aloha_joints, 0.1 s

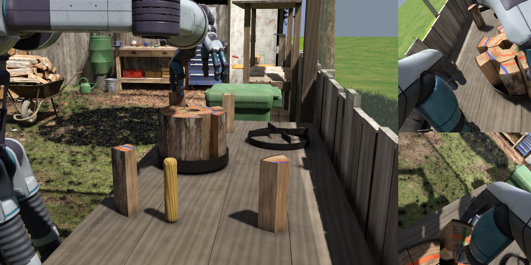R joints 99 12 -95 96 103 -52 -26, 523 253 1097, 2 -4 -100, -25 97 -5, 49, tips 21 23 153, 31 91 155, 6 95 155. L joints 113 69 -109 97 120 -55 -47, 656 365 1145, 1 0 -100, -44 90 0, 85, tips 21 -5 153, 30 -111 155, 5 -111 154. Torso joints 560. Base. Camera 563 -1286 1344, 2 97 -26, 100 -2 -1
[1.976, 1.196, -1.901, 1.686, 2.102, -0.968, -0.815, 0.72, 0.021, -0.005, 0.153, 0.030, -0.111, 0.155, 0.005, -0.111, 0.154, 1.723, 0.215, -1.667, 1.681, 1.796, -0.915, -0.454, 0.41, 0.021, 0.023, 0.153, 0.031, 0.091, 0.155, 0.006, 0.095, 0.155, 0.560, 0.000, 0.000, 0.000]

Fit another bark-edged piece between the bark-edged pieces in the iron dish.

[1.975, 1.197, -1.901, 1.686, 2.102, -0.968, -0.815, 0.72, 0.021, -0.005, 0.153, 0.030, -0.111, 0.155, 0.005, -0.111, 0.155, 1.717, 0.239, -1.663, 1.689, 1.798, -0.924, -0.471, 0.29, 0.024, 0.058, 0.143, 0.030, 0.068, 0.148, 0.006, 0.081, 0.151, 0.560, 0.000, 0.000, 0.000]
